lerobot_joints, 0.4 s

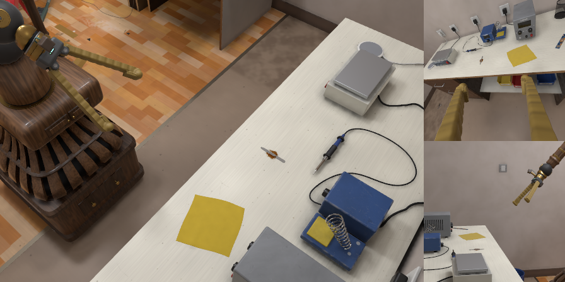R joints 14 -4 144 89 31 80, 612 21 1041, 66 36 -66, 25 -93 -27, 140. Camera 1204 -354 1778, -36 46 -81, 78 63 1
{"j1.pos": 13.9, "j2.pos": -4.0, "j3.pos": 143.5, "j4.pos": 89.5, "j5.pos": 30.7, "j6.pos": 80.1, "grip.pos": 100}

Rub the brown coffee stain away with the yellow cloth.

{"j1.pos": 13.0, "j2.pos": -2.9, "j3.pos": 142.3, "j4.pos": 88.6, "j5.pos": 29.2, "j6.pos": 81.6, "grip.pos": 71}
